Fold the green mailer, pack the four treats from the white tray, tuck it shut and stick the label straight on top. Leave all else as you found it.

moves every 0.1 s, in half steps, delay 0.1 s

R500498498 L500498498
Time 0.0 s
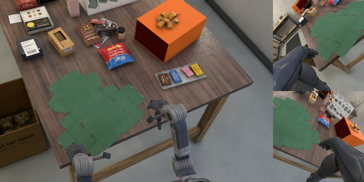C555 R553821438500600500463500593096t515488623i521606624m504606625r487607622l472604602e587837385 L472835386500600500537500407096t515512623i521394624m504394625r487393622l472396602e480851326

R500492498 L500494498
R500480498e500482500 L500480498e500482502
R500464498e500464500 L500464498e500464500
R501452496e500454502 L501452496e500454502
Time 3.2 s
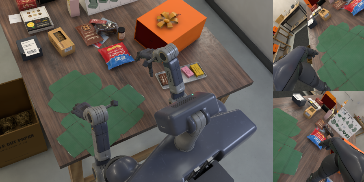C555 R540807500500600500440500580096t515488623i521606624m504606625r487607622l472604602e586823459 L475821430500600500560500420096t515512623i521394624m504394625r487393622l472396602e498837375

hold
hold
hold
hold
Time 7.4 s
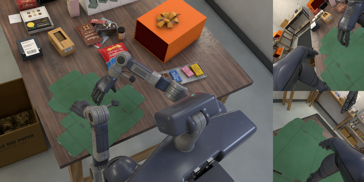C555 R495845478500600500428500431096t515488623i521606624m504606625r487607622l472604602e579810467 L472818433491600505558509419096t515512623i521394624m504394625r487393622l472396602e494837373

L490482511510504516500e474498486
L490482511509504518500e470496483
L492482511509506520500e469498479
L494484511511506520500e468496475
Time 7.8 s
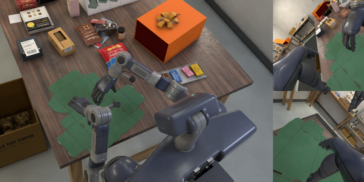C555 R495845478500600500428500431096t515488623i521606624m504606625r487607622l472604602e579810467 L470815436480597511555520419096t515512623i521394624m504394625r487393622l472396602e489837371

L498486512511508520500e466496472
L500490510509510520500e466496468
L504494511507512519500e467494466
L509500509507514517500e468494461
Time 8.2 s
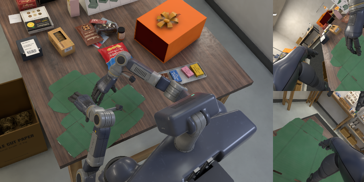C555 R495845478500600500428500431096t515488623i521606624m504606625r487607622l472604602e579810467 L469812439467592519545534417096t515512623i521394624m504394625r487393622l472396602e482836365

R502498498 L515506506508514515500e468496457
L520512503506516515500e471494455
L522520501502518512500e473494453
L527528498500518510500e475492452
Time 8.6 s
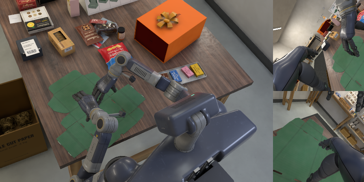C555 R495845478500600500428500431096t515488623i521606624m504606625r487607622l472604602e579810467 L472815442458586528529542414096t515512623i521394624m504394625r487393622l472396602e474834354

L531534495501518506500e478492448
L536538491499520504500e482492447
L541542486498520500500e484492447
L543546482497520495500e488492448
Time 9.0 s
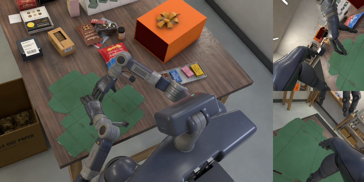C555 R495845478500600500428500431096t515488623i521606624m504606625r487607622l472604602e579810467 L480823440459585534515543411096t515512623i521394624m504394625r487393622l472396602e470833342

L546550479497520493500e492492448
L548550475495518491500e496492451
L551548472496516489500e499492453
L553544470496516487500
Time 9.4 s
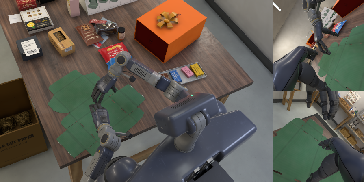C555 R495845478500600500428500431096t515488623i521606624m504606625r487607622l472604602e579810467 L490834435469588537505540408096t515512623i521394624m504394625r487393622l472396602e470831331

L552542468494516485500
L551536470494514485500e506492462
L549532469496512485500e512496465
L549528471497510483500e509498469
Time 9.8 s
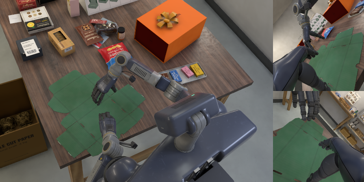C555 R495845478500600500428500431096t515488623i521606624m504606625r487607622l472604602e579810467 L501842429483592536499537407096t515512623i521394624m504394625r487393622l472396602e471829322

L545524473497508483500e508496473
L540516476496508485500e510496477
L536512477498506488500e507496481
L531510481498504490500e506498485
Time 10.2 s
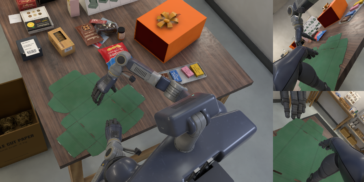C555 R495845478500600500428500431096t515488623i521606624m504606625r487607622l472604602e579810467 L511847424495594535498535406096t515512623i521394624m504394625r487393622l472396602e473829316

L525508486497504491500e504500486
L518506489499504494500e504498490
L511502494501502496500e503500494
L505500497
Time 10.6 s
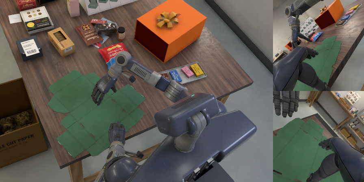C555 R495845478500600500428500431096t515488623i521606624m504606625r487607622l472604602e579810467 L514848422500594534497534406096t515512623i521394624m504394625r487393622l472396602e474828314

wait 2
L502500498
hold
Lm500503500
Li498500500m500520498r500513502l500503502
Li496500500m500547483r501546492l502524507
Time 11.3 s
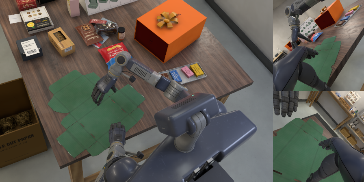C555 R495845478500600500428500431096t515488623i521606624m504606625r487607622l472604602e579810467 L515848422501594534498534406096t515512623i521394624m504400625r487396622l472396603e474828314

Li495500500m502555459r502561468l506556494
Lm502538454r502549450l507560465
Li498500500m502515468r502521458l504537454
Ll501508467
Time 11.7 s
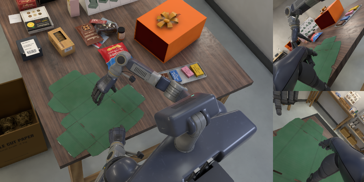C555 R495845478500600500428500431096t515488623i521606624m504606625r487607622l472604602e579810467 L515848422501594535498535406071t515512623i516396624m506456578r490461576l479462574e474828314

Ll500499486
Lm500500499r500499495l501499495
Rm500497500
Ri498500500m500480498r500487501l500497502
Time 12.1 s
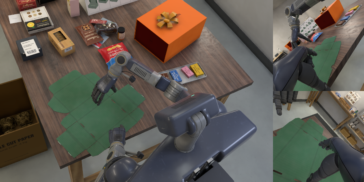C555 R495845478500600500428500431096t515488623i521606624m504606625r487607622l472604602e579810467 L515848422501594535498535406072t515512623i515394624m506457575r490460567l479461560e474828314

Ri496500500m500453483r500460494l502476507
Ri495500500m502445459r502439468l506444494
Rm503462454r503450451l507440465
Ri498500500m502485468r502477453l504463454
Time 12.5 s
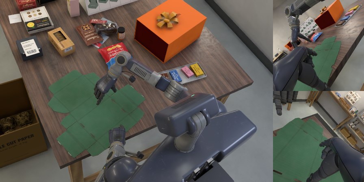C555 R495845478500600500428500431073t515488623i516605624m506546587r489544592l477548595e579810467 L515848422501594534498535406072t515512623i515394624m506457575r490460567l479461560e474828314

Rr501496475l501492467
Rl500501486
R500500498m500500499r500500498 Lt500498500i500501500
R501530496 L502510498t500490501i500509501
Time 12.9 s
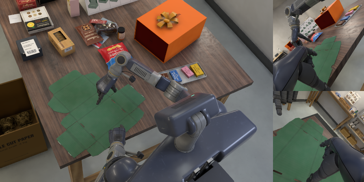C555 R495845478500600500428500431072t515488623i515606624m506543575r490540567l478539561e579810467 L515848422501594534498535406071t515512623i515395624m506457575r490460567l479461560e474828314

R501574496l501500499 L503524496t500487501i500512501
R501600494 L503532496498500500500t500486499i500516496e493492495
R499604494 L502534498t500488493i500514489e484488501
R501588496 L502534498t500486484i500514483e486490502
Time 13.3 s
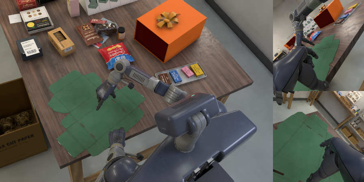C555 R494864477500600500428500431072t515488623i515606624m506543575r490540566l479539560e578816462 L515854421501594534498534406044t515494622i516415620m506457575r490460567l479461560e472827313

R502566498 L503534496t501490485i500504492
R502536498 L503522496t500496492i501503494
R504516499502500500500 L502508498t499498498i500502499r500500499l500500499
Lt500501500i500500499
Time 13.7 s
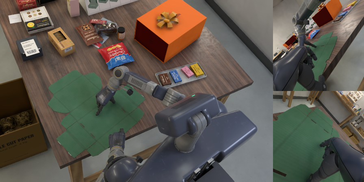C555 R494871477499600500428500431073t515486622i515605624m506543575r490540566l479539560e577818461 L515859421501594534498534406031t516485609i516422609m506457575r490460566l479461560e472826312

Rt500502501 Lt500496499i500503499m500500499
Rt500503501 Lt500500499i500499499m500500499
Rt500503501 Lt500497499i500503499
R504516499 Lt500501499i500499499
R502514498t500504501 Lm500500501
R507514491500504498500
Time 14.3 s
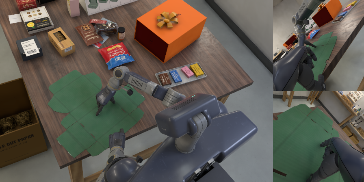C555 R494871477499600500428500431073t515486622i515606624m506543575r490540566l479539560e577818461 L515859421501594534498534406028t516483607i516423608m506457574r490460566l479461559e472826313

R524514465500512498500
R540514439498520498500
R543514434498520498500t504505502e568554464
R537512445498516498500t507506503e551538470
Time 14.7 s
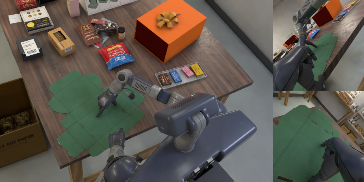C555 R499871470499600501421500439075t509485621i513608623m506543575r490540566l479539560e589827456 L515859421501594534498534406029t516484607i516422607m506457575r490460566l479461559e472826313

R521512467t508506503i503497502
R510512485t510506503i504496502
Rt510507503
Rt511507503i504496502
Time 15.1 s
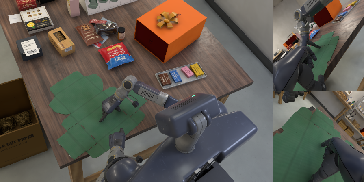C555 R501871465499600501418500443074t510486622i514608623m506543575r490540566l479539560e592829454 L515859421501594534498534406029t516484607i516422607m506457575r490460566l479461559e472826313

R505512493t511508503
R505512495t511508503i503495502
R506512491498504500500t510508503
R517514468498512498500i502495502
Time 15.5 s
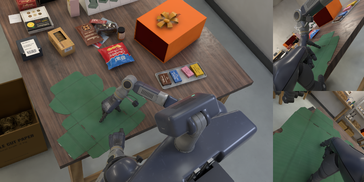C555 R501871465499600501418500443074t514487623i516607623m506543575r490540566l479539560e592829454 L515859421501594534498534406029t516484607i516422607m506457575r490460566l479461559e472826312

R528514448498518498500i501496502
R531514444498518498500t508508502
R526514453498514498500t507507502
R515514472
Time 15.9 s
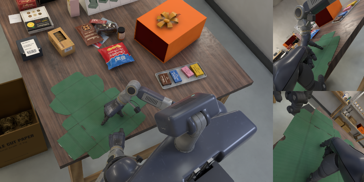C555 R505871458499600501412500452071t516488623i515605624m506543575r490540566l479539560e597834447 L515859421501594534498534406029t516484607i516422607m506457575r490460566l479461559e472826312

hold
hold
hold
hold
